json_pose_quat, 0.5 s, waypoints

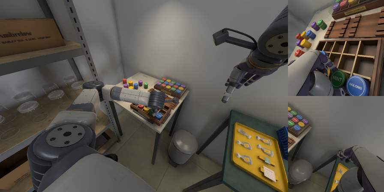R 519 -1 335, 0 0 -100, 100 0 0, 96, tips 15 -12 123, 21 106 124, 4 106 125, -13 107 122, -28 104 102. L 473 279 56, -2 1 -100, -69 -72 0, 24, tips 16 -20 124, 15 -72 125, 7 -45 63, -10 -43 56, -22 -42 51. Base. Camera 115 54 545, 58 49 -65, 64 -77 0
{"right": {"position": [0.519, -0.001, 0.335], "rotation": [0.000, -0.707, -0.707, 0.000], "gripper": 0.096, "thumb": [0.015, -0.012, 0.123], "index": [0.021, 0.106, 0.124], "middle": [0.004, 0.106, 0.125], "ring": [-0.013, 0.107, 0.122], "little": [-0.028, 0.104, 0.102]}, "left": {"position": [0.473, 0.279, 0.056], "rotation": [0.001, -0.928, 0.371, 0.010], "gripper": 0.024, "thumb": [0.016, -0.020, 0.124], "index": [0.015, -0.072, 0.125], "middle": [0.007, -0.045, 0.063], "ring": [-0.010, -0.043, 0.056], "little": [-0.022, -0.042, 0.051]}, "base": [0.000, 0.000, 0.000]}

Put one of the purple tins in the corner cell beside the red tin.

{"right": {"position": [0.519, 0.000, 0.335]}, "left": {"gripper": 0.033, "thumb": [0.016, -0.014, 0.124], "index": [0.015, -0.080, 0.125], "middle": [0.007, -0.043, 0.071], "ring": [-0.010, -0.041, 0.062], "little": [-0.021, -0.040, 0.056]}}
